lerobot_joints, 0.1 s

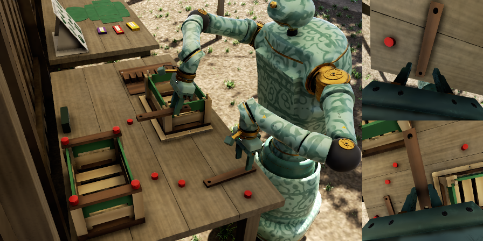R joints 123 3 -102 76 -113 94 -138, 592 31 174, 30 1 -95, 2 -100 -1, 29. L joints 90 62 -80 130 120 -113 108, 414 248 50, 0 0 -100, 7 -100 0, 54. Torso joints 217. Base. Camera 918 1012 869, -27 -76 -59, -94 34 0
{"right_j1.pos": 123.5, "right_j2.pos": 3.4, "right_j3.pos": -101.7, "right_j4.pos": 75.6, "right_j5.pos": -112.8, "right_j6.pos": 94.1, "right_j7.pos": -137.7, "right_grip.pos": 26, "left_j1.pos": 90.2, "left_j2.pos": 61.6, "left_j3.pos": -80.3, "left_j4.pos": 129.5, "left_j5.pos": 120.5, "left_j6.pos": -112.7, "left_j7.pos": 108.3, "left_grip.pos": 49, "t1.pos": 216.9, "forward.pos": 0.0, "left.pos": 0.0, "turn_left.pos": 0.0}

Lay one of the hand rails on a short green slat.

{"right_j1.pos": 127.7, "right_j2.pos": 11.4, "right_j3.pos": -101.2, "right_j4.pos": 84.5, "right_j5.pos": -111.3, "right_j6.pos": 96.3, "right_j7.pos": -138.3, "right_grip.pos": 17, "left_j1.pos": 90.3, "left_j2.pos": 61.5, "left_j3.pos": -80.3, "left_j4.pos": 129.6, "left_j5.pos": 120.5, "left_j6.pos": -112.7, "left_j7.pos": 108.4, "left_grip.pos": 49, "t1.pos": 216.8, "forward.pos": 0.0, "left.pos": 0.1, "turn_left.pos": 0.0}
